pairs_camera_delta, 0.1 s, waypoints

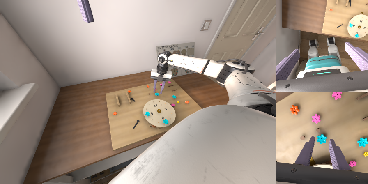R 151 -8 697, 0 72 69, 96 19 -20, 40. L -139 -98 117, 0 72 70, 80 -42 43, 128. Base. Camera 542, 0 -72 -70

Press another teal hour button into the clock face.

R: position x=-1 y=+16 z=+15 rotation rx=+0.2 ry=-0.6 rz=-0.1 | L: position x=+0 y=+0 z=+0 | base forward=+0 left=+0 turn_left=+0.0
